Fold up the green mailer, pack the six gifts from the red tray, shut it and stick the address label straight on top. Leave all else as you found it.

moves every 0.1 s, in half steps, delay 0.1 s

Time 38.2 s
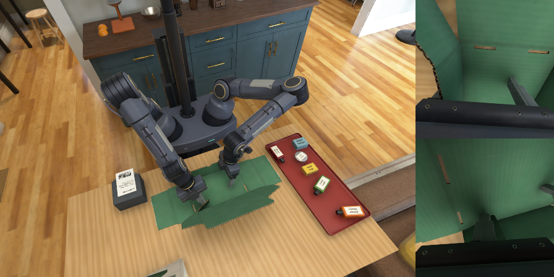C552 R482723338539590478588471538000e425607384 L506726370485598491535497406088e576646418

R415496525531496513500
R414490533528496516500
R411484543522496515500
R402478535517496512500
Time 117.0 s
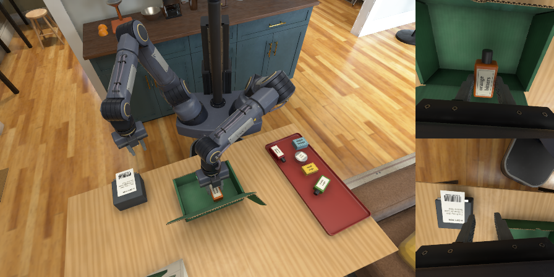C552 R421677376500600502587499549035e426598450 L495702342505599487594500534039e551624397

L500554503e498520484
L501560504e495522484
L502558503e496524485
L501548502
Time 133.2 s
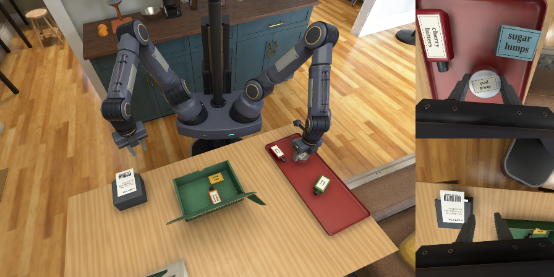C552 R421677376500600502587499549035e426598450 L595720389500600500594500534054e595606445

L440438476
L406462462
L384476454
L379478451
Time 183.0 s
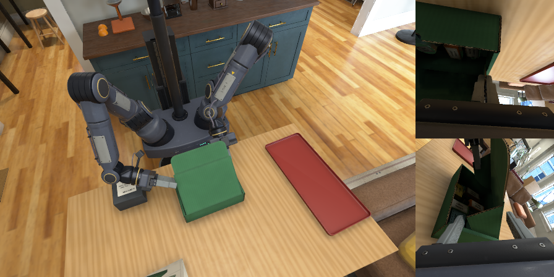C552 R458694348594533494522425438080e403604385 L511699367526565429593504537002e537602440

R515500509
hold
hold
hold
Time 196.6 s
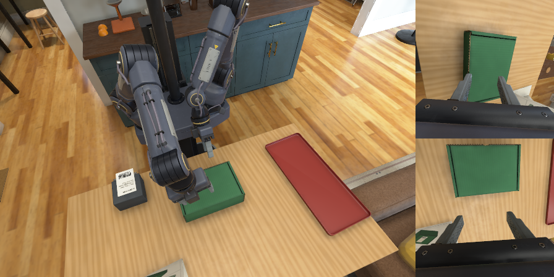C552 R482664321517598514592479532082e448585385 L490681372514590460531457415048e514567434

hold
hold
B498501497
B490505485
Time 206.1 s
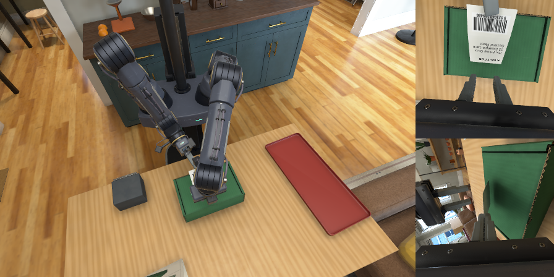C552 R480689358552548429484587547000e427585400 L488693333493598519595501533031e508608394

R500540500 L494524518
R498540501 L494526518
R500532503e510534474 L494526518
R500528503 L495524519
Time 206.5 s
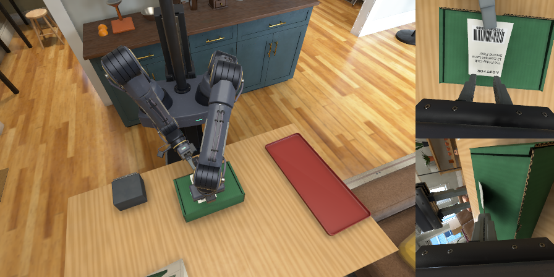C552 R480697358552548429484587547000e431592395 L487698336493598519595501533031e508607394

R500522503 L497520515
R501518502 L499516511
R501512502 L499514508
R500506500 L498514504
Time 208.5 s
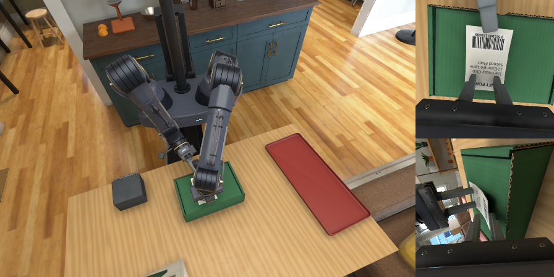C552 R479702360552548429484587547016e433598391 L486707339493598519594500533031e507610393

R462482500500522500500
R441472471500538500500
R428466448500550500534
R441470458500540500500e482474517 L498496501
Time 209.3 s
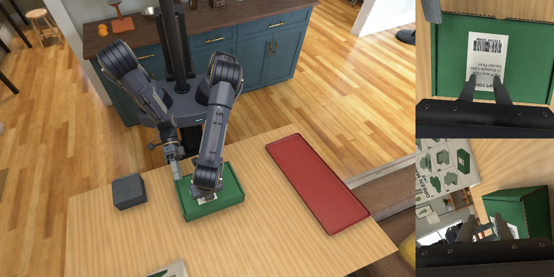C552 R458692351518548414505587550043e429589397 L485705341493598519595501533031e507607394

R447470476500528500500 L487498541
R447472476500526500500 L490510529
R448472477500526500500 L495520517
R457476481500522500500 L499520506
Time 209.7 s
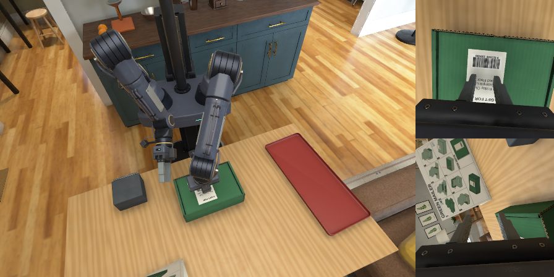C552 R448687346503548413514586548050e425583402 L483705348493598519595501533031e507602398

R469482487500516500500 L501512502
R482490494498510501500 L500496503
L499486506
L495480517
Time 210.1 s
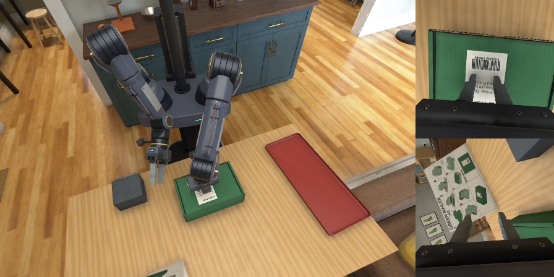C552 R441683342491548413520587546050e423581404 L483707348493598519595501533031e507603397

R500498503500500500500 L491482530
L487490538
L486498540
L489512532
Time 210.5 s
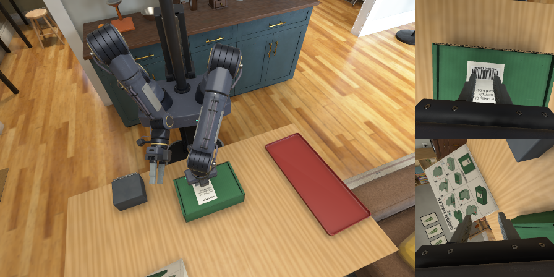C552 R441683342491548413520587546050e423581404 L481704353493598519595501533031e507598400

L495520517
L498520507
L500514503
L501508502
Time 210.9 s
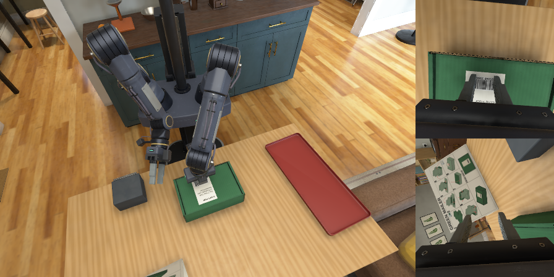C552 R441683342491548413520587546050e423581404 L479707358493598519595501533031e506597401

hold
hold
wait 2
L501488502
L501464502
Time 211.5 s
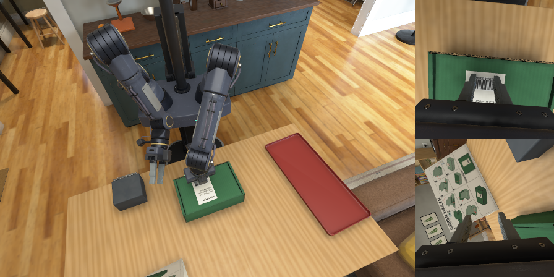C552 R441683342491548413520587546050e423581404 L479707358493598519595500533031e506598400

L504436505
L511422507499500498528
L531430513496500498500
L556448522494500499500
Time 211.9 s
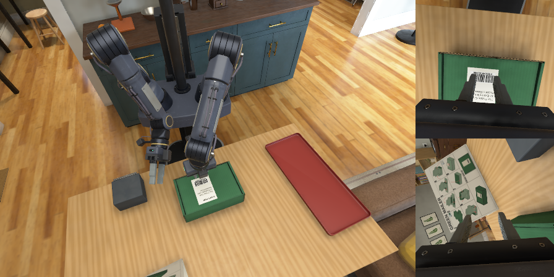C552 R441683342491548413520587546050e423581404 L481694358493598518595500533031e508591405

L581462530493500498500
L594470535492500496500
L598472537491500495500
L600472535489500496500
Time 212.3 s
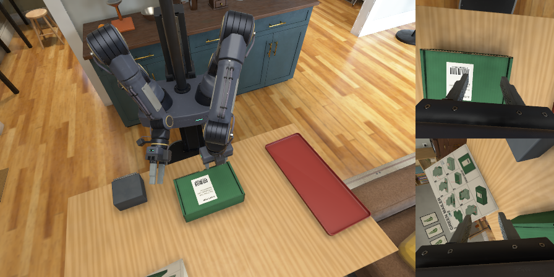C552 R441683342491548413520587546050e423581404 L499687364495599512595501533059e517582416

L597474535490500497500
L598474537492500496500
L598474537491500495500
L594474535491500495500
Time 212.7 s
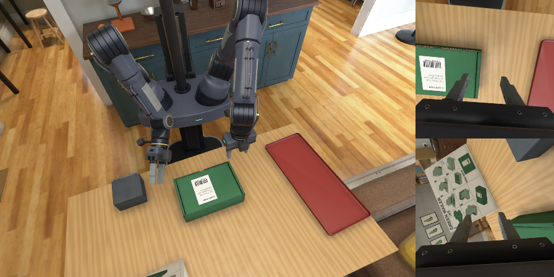C552 R441683342491548413520587546050e423581404 L520681372498600505595501533059e527575429

L579478529493500498500
L559482522496500498500
L531490513496500498500
L509496505
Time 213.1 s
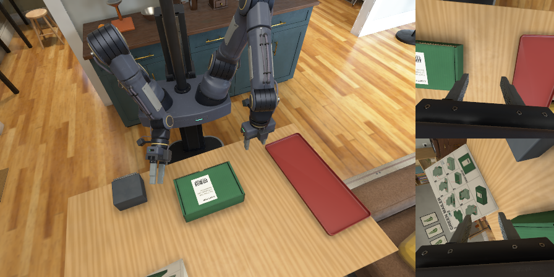C552 R441683342491548413520587546050e423581404 L536677377499600500595501533059e534572440

hold
hold
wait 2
L496498501
hold
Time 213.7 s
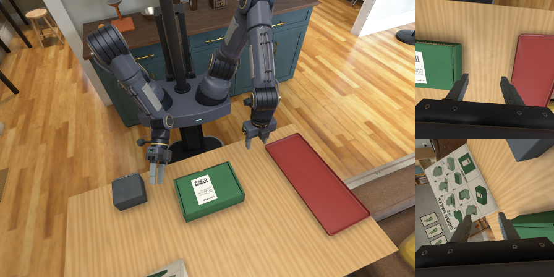C552 R441683342491548413520587546050e423581404 L537677377500600499595501533059e534571441

hold
hold
hold
hold
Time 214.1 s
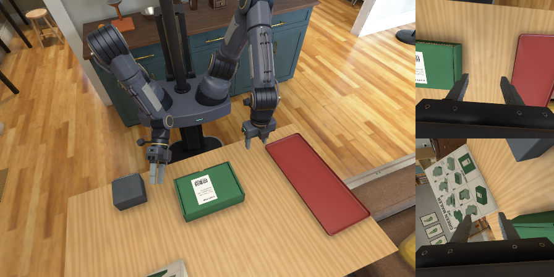C552 R441683342491548413520587546050e423581404 L536677377500600499595501533059e534571441

hold
hold
hold
hold
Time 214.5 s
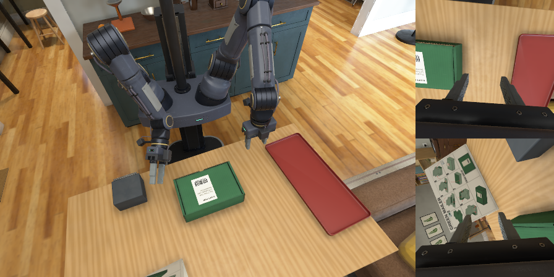C552 R441683342491548413520587546050e423581404 L536677377500600499595501533059e534571441

hold
hold
hold
hold
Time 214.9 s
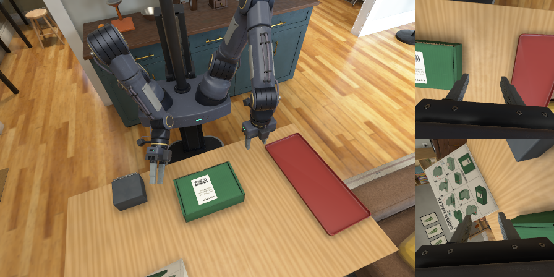C552 R441683342491548413520587546050e423581404 L536677377500600499595501533059e534571441

done
